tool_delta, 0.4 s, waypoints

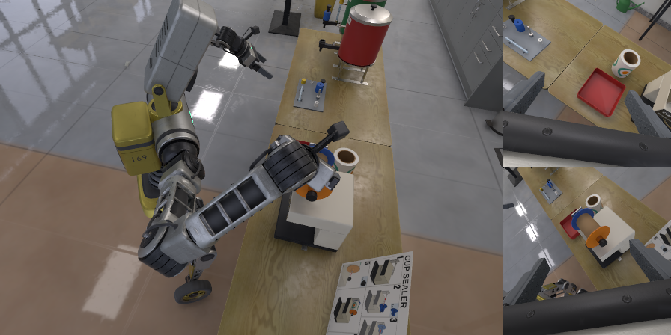R 152 473 415, 37 66 65, 77 17 -61, 110. L 95 674 1086, 76 64 14, 19 0 -98, 110. Base. Camera 1134, 4 77 64, 100 -5 0

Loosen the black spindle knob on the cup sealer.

R500500500500500500500 L500500499500500500500 B522497357
